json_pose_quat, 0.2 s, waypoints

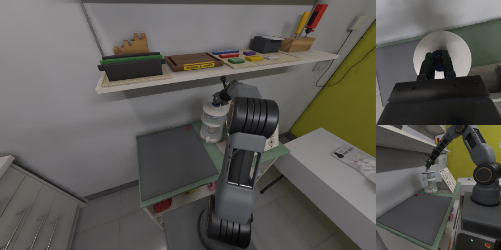R 598 -261 324, 68 -2 -73, -2 -100 0, 20. Base. Camera 18 139 744, 69 -25 -68, -33 -94 0
{"arm": {"position": [0.598, -0.261, 0.324], "rotation": [0.006, 0.930, -0.010, 0.368], "gripper": 0.020}, "base": [0.000, 0.000, 0.000]}

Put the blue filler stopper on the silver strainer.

{"arm": {"position": [0.597, -0.261, 0.321], "gripper": 0.010}}
